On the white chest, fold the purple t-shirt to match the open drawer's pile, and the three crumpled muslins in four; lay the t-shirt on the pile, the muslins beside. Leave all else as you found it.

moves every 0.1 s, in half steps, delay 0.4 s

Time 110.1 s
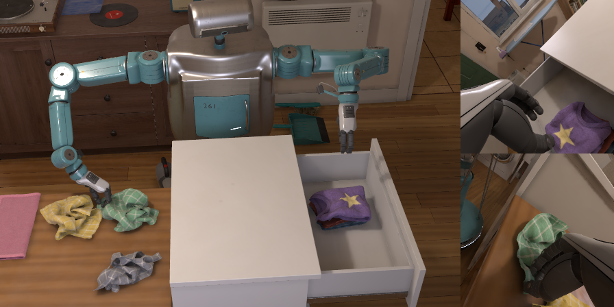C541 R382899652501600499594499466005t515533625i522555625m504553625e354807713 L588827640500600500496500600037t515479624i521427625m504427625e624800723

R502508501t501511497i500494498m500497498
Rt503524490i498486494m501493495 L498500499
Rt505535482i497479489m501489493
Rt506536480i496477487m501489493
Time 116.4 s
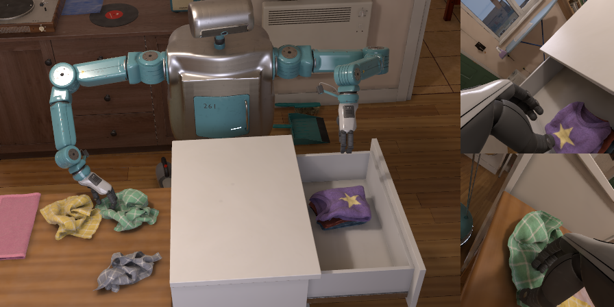C541 R385899650501600499590498457038t515520624i521573625m504573626e354808712 L587827640500600500496500600037t515479624i521427625m504427625e624801723

Ri500494500m500494500
Ri500493500m500494500
Ri500493500m500494500
Rt500501500i500493499m500494499
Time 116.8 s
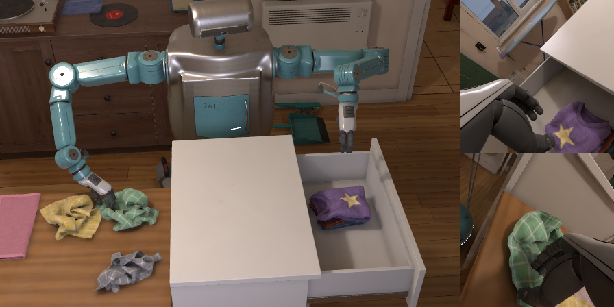C541 R385899650501600499590499457029t515521625i521566626m504565626e354808712 L587827640500600500496500600037t515479624i521427625m504427625e624801723

Ri500492499m500494499
Ri500493500m500494500
Ri500495500m500495500
Ri500495499m500495500
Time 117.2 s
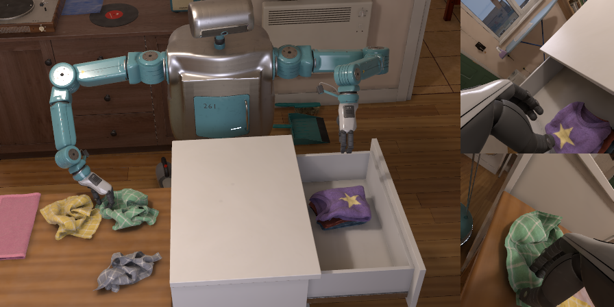C541 R385899649501600499590498457022t515521625i521558626m504558626e354808712 L588827640500600500496500600037t515479624i521427625m504427625e624801723

Rt500503500i500497499
Rt500508499i500497499m500499499
Rt500513498i500495498m500498498
Rt500514498i499495498m500498498
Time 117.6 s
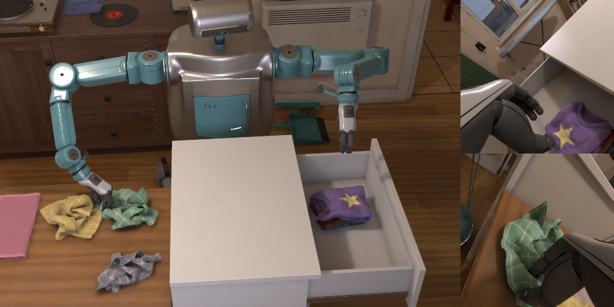C541 R385899649501600499590499457015t516521624i521550626m504551626e354808712 L587827640500600500496500600037t515479624i521427625m504427625e624801723

Ri499495498m500497499
hold
Rt501506499m500498500
Ri500496498m500498500
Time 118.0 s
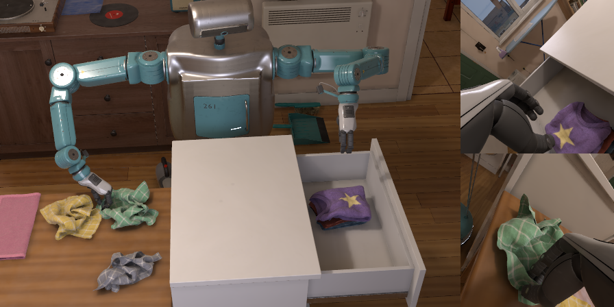C541 R385899649501600499590498457003t515528623i521545624m504548624e354808712 L587827640500600500496500600037t515479624i521427625m504427625e624801723

Rt501507499m500498500
hold
Rm500498499
hold
